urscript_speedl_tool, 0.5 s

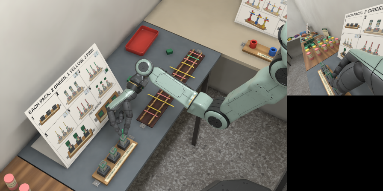R -76 1341 893, 15 64 -75, -99 6 -14, 0, tips 18 45 148, 22 65 150, 8 53 82, -13 50 73. Base. Camera 1449, 0 78 62, 100 -1 0

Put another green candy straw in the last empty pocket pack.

speedl(in_tool([-0.014, 0.002, 0.012, 0.00, 0.00, 0.00]), a=5)
rq_move(255)
set_thumb([-0.002, -0.008, 0.001])
set_index([0.000, 0.007, 0.002])
set_middle([0.000, 0.000, 0.000])
set_ring([0.000, 0.000, 0.000])
set_base([0.000, 0.000, 0.000])
